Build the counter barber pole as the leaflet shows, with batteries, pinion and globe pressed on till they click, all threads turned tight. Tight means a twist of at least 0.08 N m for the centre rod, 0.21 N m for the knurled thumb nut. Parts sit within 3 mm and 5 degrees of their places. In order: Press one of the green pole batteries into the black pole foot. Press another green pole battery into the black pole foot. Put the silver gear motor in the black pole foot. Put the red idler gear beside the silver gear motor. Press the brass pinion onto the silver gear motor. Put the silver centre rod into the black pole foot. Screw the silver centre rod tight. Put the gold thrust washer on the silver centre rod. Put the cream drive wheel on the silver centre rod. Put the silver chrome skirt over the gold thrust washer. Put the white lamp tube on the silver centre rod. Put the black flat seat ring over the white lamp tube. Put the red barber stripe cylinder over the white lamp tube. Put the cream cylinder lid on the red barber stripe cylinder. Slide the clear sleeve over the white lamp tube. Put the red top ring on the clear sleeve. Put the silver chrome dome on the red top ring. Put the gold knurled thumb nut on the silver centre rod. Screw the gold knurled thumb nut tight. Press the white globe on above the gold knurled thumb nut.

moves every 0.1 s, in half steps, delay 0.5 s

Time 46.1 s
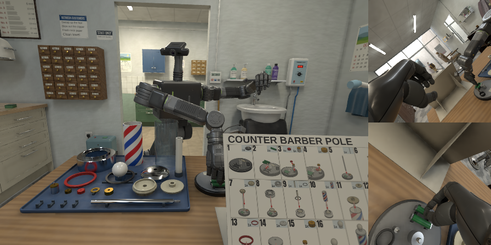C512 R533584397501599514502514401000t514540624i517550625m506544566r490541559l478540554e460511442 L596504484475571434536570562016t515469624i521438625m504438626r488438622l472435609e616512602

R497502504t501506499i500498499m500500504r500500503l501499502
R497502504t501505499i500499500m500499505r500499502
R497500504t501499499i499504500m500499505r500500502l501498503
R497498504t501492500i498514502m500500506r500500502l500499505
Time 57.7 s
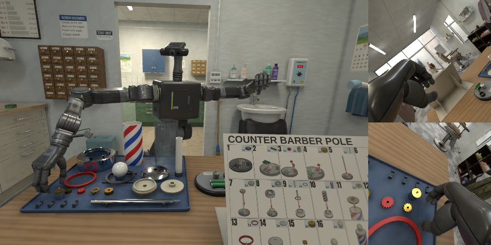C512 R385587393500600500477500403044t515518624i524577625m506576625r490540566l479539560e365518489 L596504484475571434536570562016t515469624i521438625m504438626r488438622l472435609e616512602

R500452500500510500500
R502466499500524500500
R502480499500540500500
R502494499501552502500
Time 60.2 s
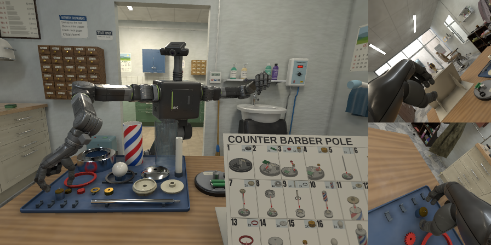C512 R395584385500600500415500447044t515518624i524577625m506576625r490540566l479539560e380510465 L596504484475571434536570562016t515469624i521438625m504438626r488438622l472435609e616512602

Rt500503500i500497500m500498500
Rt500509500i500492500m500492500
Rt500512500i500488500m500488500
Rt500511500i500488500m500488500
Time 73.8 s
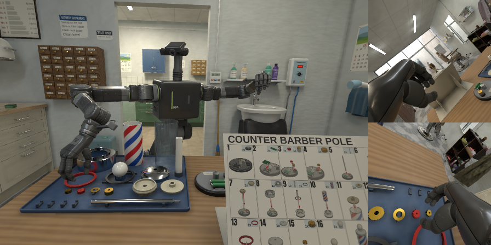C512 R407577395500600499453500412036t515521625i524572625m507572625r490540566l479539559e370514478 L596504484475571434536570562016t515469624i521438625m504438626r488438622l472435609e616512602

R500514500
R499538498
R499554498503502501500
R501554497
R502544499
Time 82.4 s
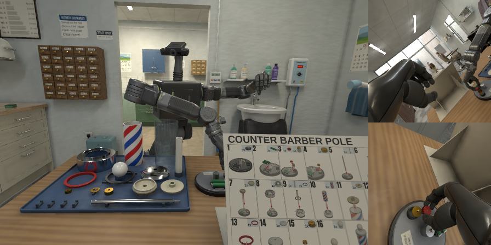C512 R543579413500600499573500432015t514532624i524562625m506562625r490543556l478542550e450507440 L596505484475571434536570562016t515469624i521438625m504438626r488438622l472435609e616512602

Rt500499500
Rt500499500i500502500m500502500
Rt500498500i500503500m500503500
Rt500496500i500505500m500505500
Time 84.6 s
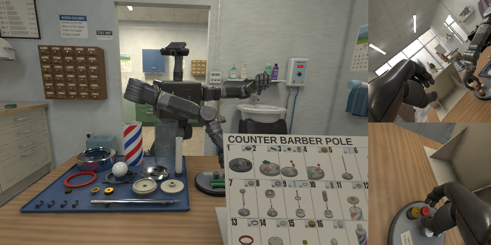C512 R543575413500600500573500432029t515525624i524569625m506569625r490540566l479539559e449505440 L596505484475571434536570562016t515469624i521438625m504438626r488438622l472435609e616512602

R382476484500548500500
R379478484500548500500e417478509
R379482484501548502500e424480514
R377486484501548502500
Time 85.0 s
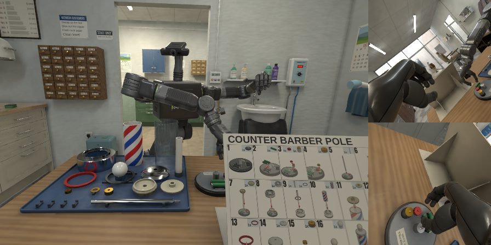C512 R538566412500600499568500427031t515524624i524570625m506570625r490540566l479539559e443499440 L596505484475571434536570562016t515469624i521438625m504438626r488438622l472435609e616512602

R377490484501550502500
R376494483500550500500
R376498483500550500500
R374500482501548502500
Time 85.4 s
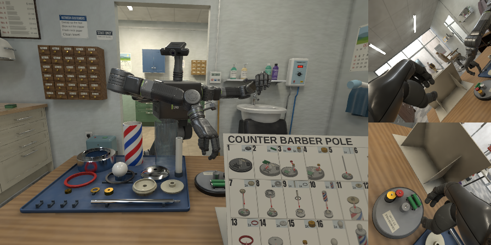C512 R517562410500600499544499410031t515524624i524570625m506570625r490540566l479539559e427496442 L596504484475571434536570562016t515469624i521438625m504438626r488438622l472435609e616512602

R375498484501548502500e431506529
R376498483501548502500e432508530
R377500484500548500500e436510533
R377500484500550500500e440514533
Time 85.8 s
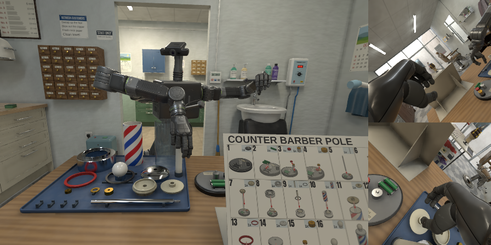C512 R494560407500600499513499401031t515524624i524570625m506570625r490540566l479539559e412496446 L596504484475571434536570562016t515469624i521438625m504438626r488438622l472435609e616512602

R377502484501550502500e441514535
R379502484501548502500
R378508482501548502500
R379514484500550500500
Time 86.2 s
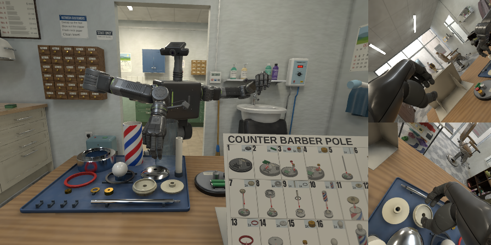C512 R468560403500600500478500403031t515524624i524570625m506570625r490540566l479539559e399498452 L596504484475571434536570562016t515469624i521438625m504438626r488438622l472435609e616512602

R381520483500550500500
R384526483500550500500
R384532483501550502500
R386536484501550502500
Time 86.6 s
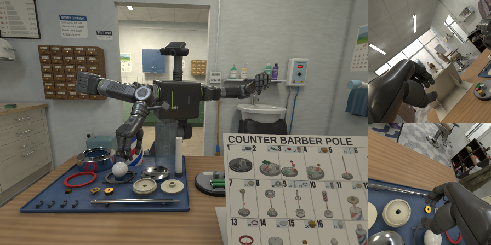C512 R445561401500600500448500415031t515524624i524570625m506570625r490540566l479539559e388501459 L596504484475571434536570562016t515469624i521438625m504438626r488438622l472435609e616512602

R389542485499548503500
R392546486498548501500e488512508
R406542488498542501500e494506505
R427534490500532500500
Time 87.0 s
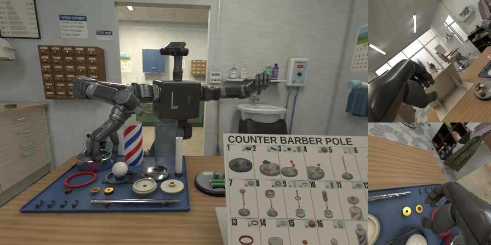C512 R425565398501600500426501433031t515524624i524570625m506570625r490540566l479539559e382506464 L596504484475571434536570562016t515469624i521438625m504438626r488438622l472435609e616512602

R459520494500518500500
R483508498
hold
hold
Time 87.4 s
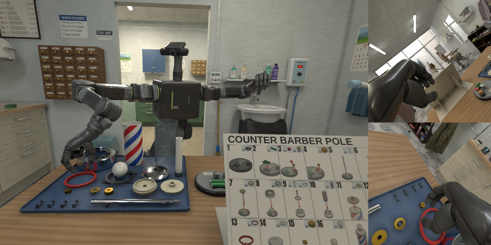C512 R402574395500600500407500463031t515524624i524570625m506570625r490540566l479539559e379509467 L596504484475571434536570562016t515469624i521438625m504438626r488438622l472435609e616512602

hold
hold
hold
R503500501
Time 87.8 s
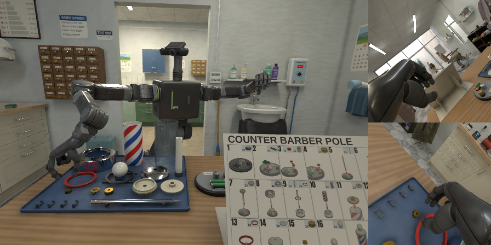C512 R396577394500600500404500470031t515524624i524570625m506570625r490540566l479539559e379509467 L596504484475571434536570562016t515469624i521438625m504438626r488438622l472435609e616512602

R504500500
hold
R502498499500502500500
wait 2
R500520500
R499542498
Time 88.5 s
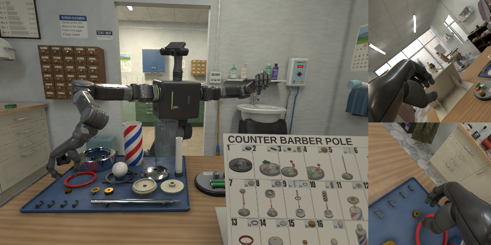C512 R397577394500600500405500470031t515524624i524570625m506570625r490540566l479539559e379509466 L596504484475571434536570562016t515469624i521438625m504438626r488438622l472435609e616512602

R497556499
R497552499
R500544500
R500532500498500501500
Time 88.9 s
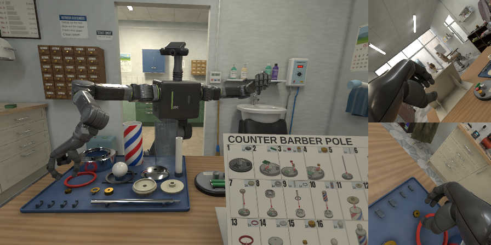C512 R397578394500600500404500471031t515524624i524570625m506570625r490540566l479539559e380509466 L596504484475571434536570562016t515469624i521438625m504438626r488438622l472435609e616512602

R500518500
hold
hold
Rt500502500i500498500m500498500
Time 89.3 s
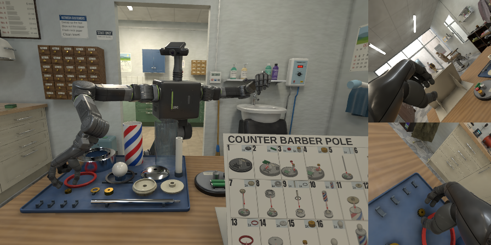C512 R396588394500600500404500471031t515524624i524570625m506570625r490540566l479539559e382511464 L596504484475571434536570562016t515469624i521438625m504438626r488438622l472435609e616512602

Rt500504500i500496500m500495500
Ri500496500
Ri500495500m500495500
Rt500503500i500495500m500495500
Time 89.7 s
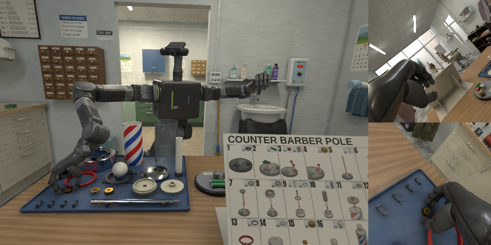C512 R396591394500600499404500471031t515524624i524570625m506570625r490540566l479539559e382511463 L596504484475571434536570562016t515469624i521438625m504438626r488438622l472435609e616512602

Ri500495500m500495500
Rt500503500i500495500m500495500
Rt500503500i500495500m500495500
Rt500503500i500495500m500496500
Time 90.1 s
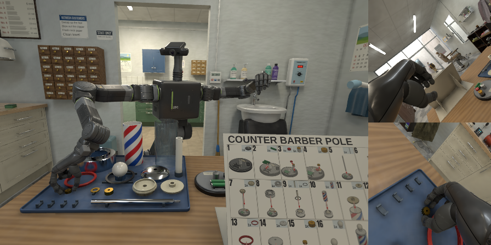C512 R396591394500600499404500471022t515528624i524565625m506564625r490540566l479539559e382511463 L596504484475571434536570562016t515469624i521438625m504438626r488438622l472435609e616512602

Rt500503500m500497500
Ri499499499m500499499
R501498502t501508498i499497498m500497498r500501498l500500498
Rt502513496i498494498m500495497r500500497
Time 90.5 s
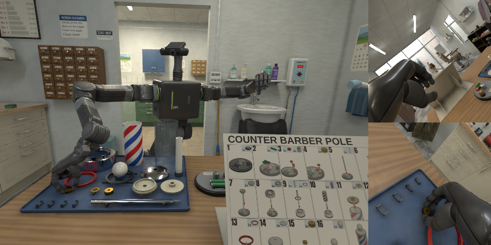C512 R396591394500600499404500471013t515531624i524559625m506559625r490540566l479539559e382511463 L596504484475571434536570562016t515469624i521438625m504438626r488438622l472435609e616512602

Rt502513496i499494498r500500497l501500497
Rt501513496i499492498m499494498r500500497
Rr500500497l501501498
Rr500500497l501501498
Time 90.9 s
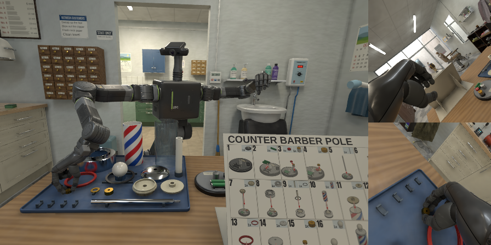C512 R396591394500600500404500471011t515532624i524558625m506557625r490540565l478539558e382511463 L596504484475571434536570562016t515469624i521438625m504438626r488438622l472435609e616512602

Ri498492497r500500497l500500498
Rl500500498
Rt502512496r500501497l500500498
R500494500
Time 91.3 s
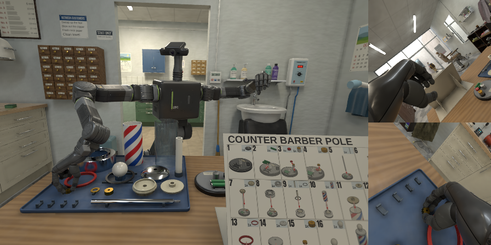C512 R396591394500600499404500471009t514533624i525558626m506556625r490540561l479540555e382511463 L596504484475571434536570562016t515469624i521438625m504438626r488438622l472435609e616512602

R500486500
R504474498500498500500r499501499l500501499
R508466498500496500500
R528462488500486500500
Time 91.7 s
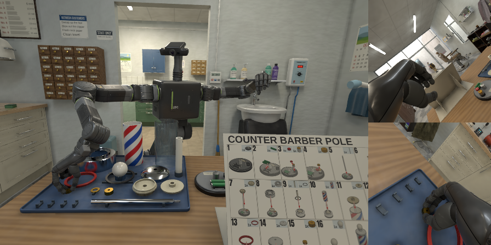C512 R396591394500600499404500471008t514533624i524557625m505556625r490540559l479540553e382511463 L596504484475571434536570562016t515469624i521438625m504438626r488438622l472435609e616512602

R557462475501472502500r500501499l500501499
R585462461500460500500
R601462455500454500500
R606462457500450500500
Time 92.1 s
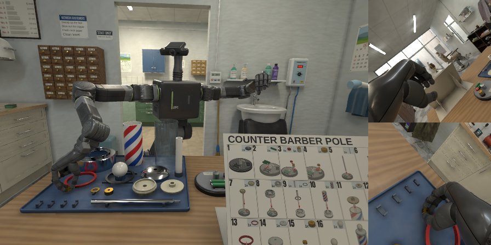C512 R397587394500600499405500470008t514533624i524557625m505556625r490541557l479541552e381511464 L596504484475571434536570562016t515469624i521438625m504438626r488438622l472435609e616512602

R610462459500448500500
R611466467500446500500
R615472475500446500500
R618478484499446498500
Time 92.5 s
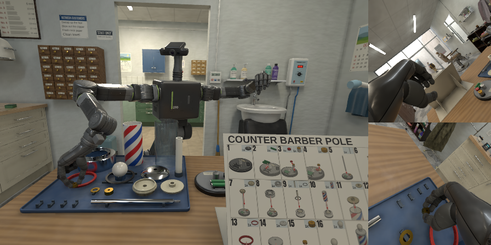C512 R413579386500600500416500446008t514533624i524557625m505556625r490542556l478542551e386509460 L596504484475571434536570562016t515469624i521438625m504438626r488438622l472435609e616512602

R619484495499446498500
R620488506499448498500
R617494514500448500500
R620496519500448500500e543492478
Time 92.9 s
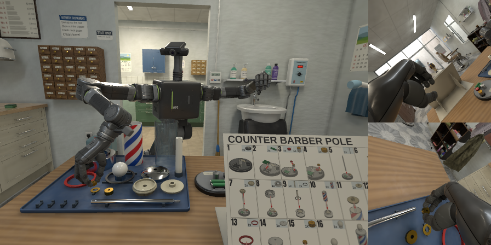C512 R431574381499600500436500423008t514533624i524557625m505556625r490542556l478542551e393506455 L596504484475571434536570562016t515469624i521438625m504438626r488438622l472435609e616512602

R618498520500448500500e545490479
R619498522499450498500e550488479
R619498522499450498500e548496480
R617498523499450498500e553498480 Le500502500
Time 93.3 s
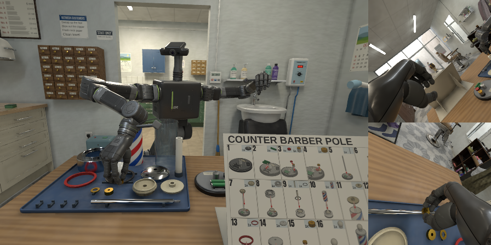C512 R457572381499600500470500405008t514533624i524557625m505556625r490542556l478542551e400505450 L596504484475571434536570562016t515469624i521438625m504438626r488438622l472435609e616512602

R619498522500448500500t503512497i498491497r500501500
R619494522500448500500
R617500525502448499500
R615500531501448497500
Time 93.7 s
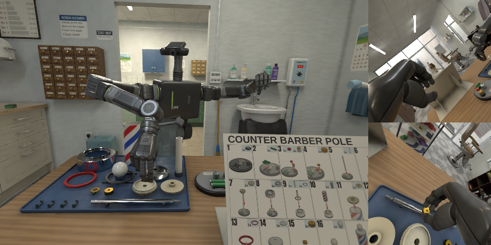C512 R480572384499600499503500400008t514533624i524557625m505556625r490542556l478542551e410503446 L596505484475571434536570562016t515469624i521438625m504438626r488438622l472435609e616512602

R612498539499448498500
R608498548499448498500
R604498559499446498500
R596498568500448500500e552504496
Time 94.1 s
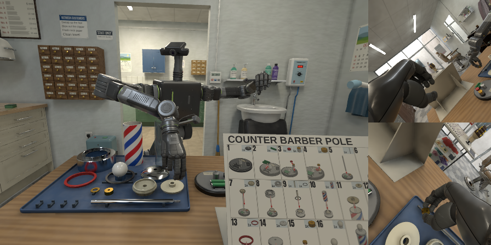C512 R499572388499600500532500405008t515533624i525557625m505556625r490543556l478542551e421503442 L596505484475571434536570562016t515469624i521438625m504438626r488438622l472435609e616512602

R591498577500448500500e553502498
R586500580500450500500e554500499
R585500582501450497500
R571504572501456497500
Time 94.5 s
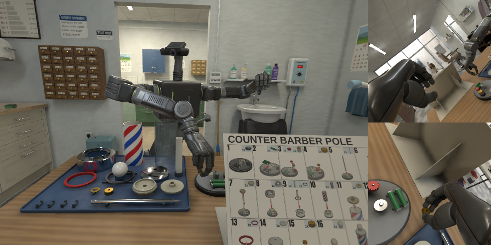C512 R523572398500600500566500425008t515533624i525557625m505556625r490543556l478542551e433505440 L596505484475571434536570562016t515469624i521438625m504438626r488438622l472435609e616512602

R550512553501468497500
R526514529500482500500
R509510513m501497499
hold
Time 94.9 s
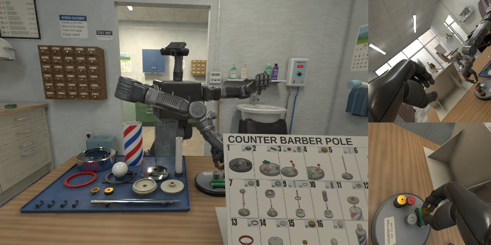C512 R538572410499600499585500447008t515533624i525557625m505556625r490543556l478542551e443505440 L596504484475571434536570562016t515469624i521438625m504438626r488438622l472435609e616512602

hold
hold
hold
R496496500
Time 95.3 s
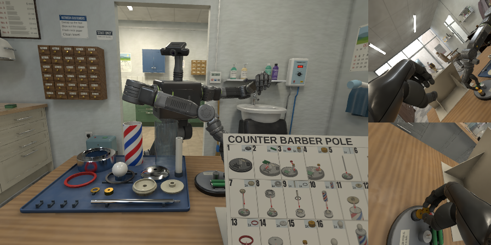C512 R546575418499600500592500461009t515533624i525557626m506556625r490543556l478542551e448508440 L596505484475571434536570562016t515469624i521438625m504438626r488438622l472435609e616512602

hold
R494496501
hold
hold
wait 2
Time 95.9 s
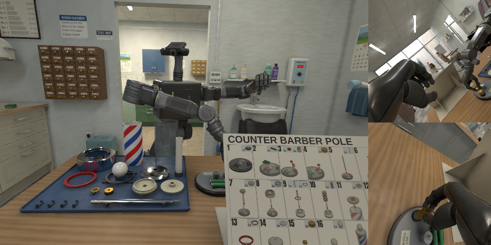C512 R546575418499600500592500461009t515533624i525557626m507556625r490543556l478542551e448508440 L596505484475571434536570562016t515469624i521438625m504438626r488438622l472435609e616512602

R496502500499500494500
R492506502500500491500
R492510502500500491500
R495510503
R498512501
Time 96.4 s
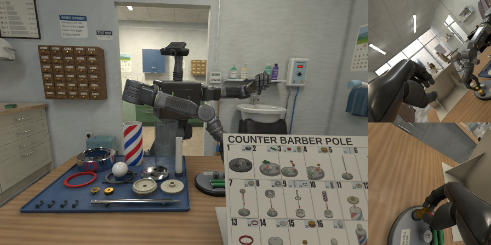C512 R545575418500600500592500461009t515533624i525557626m507556625r490543556l478542551e447507440 L596505484475571434536570562016t515469624i521438625m504438626r488438622l472435609e616512602

R498512501
R498510501
R498498501t503514496
hold
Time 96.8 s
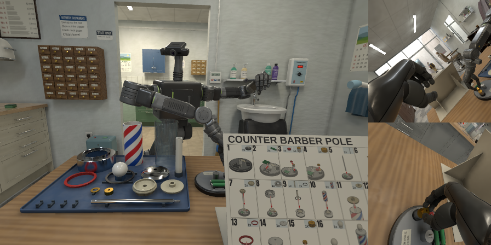C512 R545576418504600499592496461009t515533624i525557626m507556625r490543556l478542551e445509439 L596504484475571434536570562016t515469624i521438625m504438626r488438622l472435609e616512602

R497498499
hold
hold
hold
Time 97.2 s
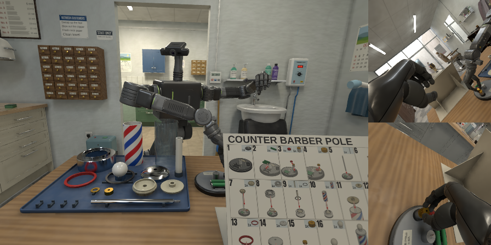C512 R545577418504600499592496460009t515533624i525557625m507556625r490543556l478542551e445510439 L596504484475571434536570562016t515469624i521438625m504438626r488438622l472435609e616512602

R496492502
R496486502
Ri497490496
hold
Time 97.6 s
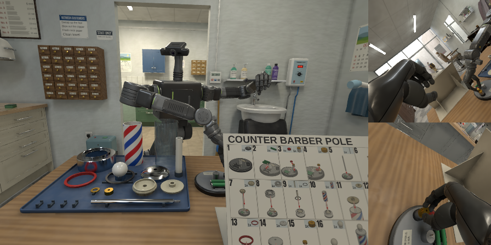C512 R545577418504600499592496461009t515533624i525557626m507556625r490543556l478542551e445510439 L596505484475571434536570562016t515469624i521438625m504438626r488438622l472435609e616512602

hold
hold
R497502499
R497506499
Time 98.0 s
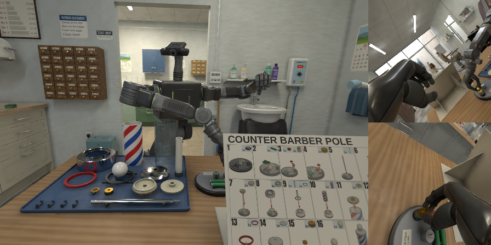C512 R545576418504600499592496460009t515533624i525557626m507556625r490543556l478542551e445509439 L596505484475571434536570562016t515469624i521438625m504438626r488438622l472435609e616512602

R498510501
R498512501
R498510501
R496510502
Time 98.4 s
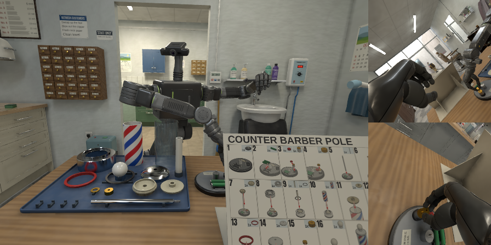C512 R545576418504600499592496461009t515533624i524557626m507556625r490543556l478542551e445509439 L596504484475571434536570562016t515469624i521438625m504438626r488438622l472435609e616512602

R496498502
hold
hold
R497498499
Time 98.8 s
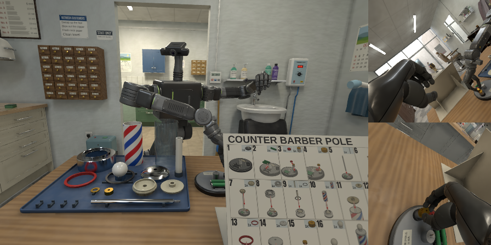C512 R545577418505600499592495461009t516533624i524557625m507556625r490543556l478542551e445510439 L596504484475571434536570562016t515469624i521438625m504438626r488438622l472435609e616512602

hold
hold
R496492502
R496486502
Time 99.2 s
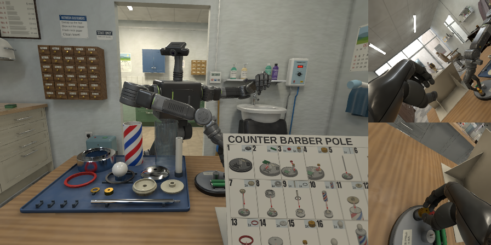C512 R545577418504600499592496461009t516533624i524557625m507556625r490543556l478542551e445510439 L596505484475571434536570562016t515469624i521438625m504438626r488438622l472435609e616512602

hold
hold
R498496501t501514496i498491497
hold
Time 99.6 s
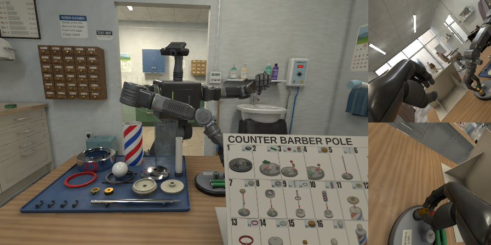C512 R545577418504600499592496461009t516533624i524557625m507556625r490543556l478542551e445510439 L596505484475571434536570562016t515469624i521438625m504438626r488438622l472435609e616512602

hold
R498502501503500501500
R500504500504500503500
R500504500
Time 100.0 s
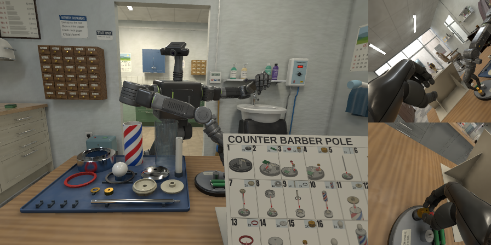C512 R545575418504600499592496461009t515533624i524558626m507556625r490543556l478542551e445509439 L596504484475571434536570562016t515469624i521438625m504438626r488438622l472435609e616512602

R501500502
R496498502
R495498503
R493498499
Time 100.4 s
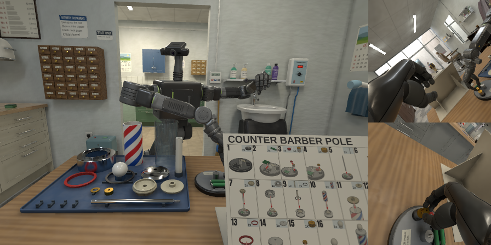C512 R545576418503600501592497460009t515533624i524558626m507557625r490543556l478542551e445509439 L596504484475571434536570562016t515469624i521438625m504438626r488438622l472435609e616512602

R496498497
hold
R502500499
R501500502
